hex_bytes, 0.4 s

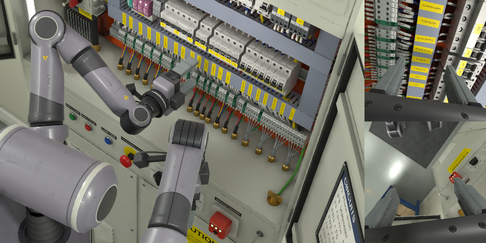R 59 1052 723, 0 100 0, -12 0 99, 94. L 81 1060 1121, 63 0 78, -1 -100 0, 67. Camera 1260, 4 74 67, 100 -6 0

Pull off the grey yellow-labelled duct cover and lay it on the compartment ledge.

8008008008008008000008487C79AA80081E7FE4A2
